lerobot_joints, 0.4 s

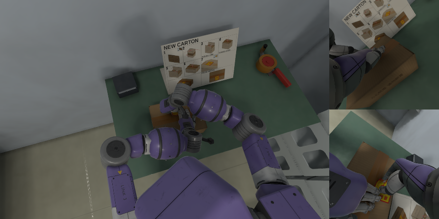R joints 85 22 -63 84 62 -86 -24, 534 -54 133, 3 -40 -91, 26 89 -38, 9, tips 14 30 124, 15 65 125, 7 43 74, -10 40 66. L joints 104 9 -109 106 41 -77 99, 434 -94 94, -3 1 -100, -98 19 3, 31, tips 56 -104 74, 27 -143 97, 2 -155 99, -12 -144 99. Torso joints 465. Base. Camera 248 80 987, 34 -10 -94, -29 -96 0
{"right_j1.pos": 84.8, "right_j2.pos": 21.9, "right_j3.pos": -63.3, "right_j4.pos": 84.0, "right_j5.pos": 62.0, "right_j6.pos": -85.7, "right_j7.pos": -24.3, "right_grip.pos": 9, "right_thumb_x.pos": 14.2, "right_thumb_y.pos": 30.4, "right_thumb_z.pos": 124.4, "right_index_x.pos": 15.1, "right_index_y.pos": 64.8, "right_index_z.pos": 125.5, "right_middle_x.pos": 6.7, "right_middle_y.pos": 43.2, "right_middle_z.pos": 73.6, "right_ring_x.pos": -10.0, "right_ring_y.pos": 40.4, "right_ring_z.pos": 66.0, "left_j1.pos": 104.2, "left_j2.pos": 8.5, "left_j3.pos": -108.5, "left_j4.pos": 105.6, "left_j5.pos": 40.7, "left_j6.pos": -76.6, "left_j7.pos": 98.9, "left_grip.pos": 32, "left_thumb_x.pos": 55.7, "left_thumb_y.pos": -103.7, "left_thumb_z.pos": 74.2, "left_index_x.pos": 26.8, "left_index_y.pos": -143.4, "left_index_z.pos": 96.7, "left_middle_x.pos": 1.8, "left_middle_y.pos": -155.4, "left_middle_z.pos": 99.5, "left_ring_x.pos": -12.4, "left_ring_y.pos": -143.5, "left_ring_z.pos": 98.9, "t1.pos": 464.8, "forward.pos": 0.0, "left.pos": 0.0, "turn_left.pos": 0.0}

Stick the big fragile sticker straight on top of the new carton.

{"right_j1.pos": 84.7, "right_j2.pos": 22.3, "right_j3.pos": -63.3, "right_j4.pos": 84.1, "right_j5.pos": 62.0, "right_j6.pos": -85.9, "right_j7.pos": -24.3, "right_grip.pos": 26, "right_thumb_x.pos": 18.1, "right_thumb_y.pos": 13.4, "right_thumb_z.pos": 126.4, "right_index_x.pos": 15.0, "right_index_y.pos": 64.4, "right_index_z.pos": 125.4, "right_middle_x.pos": 6.6, "right_middle_y.pos": 43.4, "right_middle_z.pos": 72.9, "right_ring_x.pos": -10.0, "right_ring_y.pos": 40.4, "right_ring_z.pos": 66.1, "left_j1.pos": 103.5, "left_j2.pos": 9.1, "left_j3.pos": -108.0, "left_j4.pos": 103.9, "left_j5.pos": 44.7, "left_j6.pos": -74.9, "left_j7.pos": 96.7, "left_grip.pos": 16, "left_thumb_x.pos": 56.1, "left_thumb_y.pos": -103.4, "left_thumb_z.pos": 74.2, "left_index_x.pos": 26.7, "left_index_y.pos": -143.2, "left_index_z.pos": 96.7, "left_middle_x.pos": 9.8, "left_middle_y.pos": -133.3, "left_middle_z.pos": 119.6, "left_ring_x.pos": -24.1, "left_ring_y.pos": -142.4, "left_ring_z.pos": 99.5, "t1.pos": 464.2, "forward.pos": 0.2, "left.pos": 0.2, "turn_left.pos": 0.0}
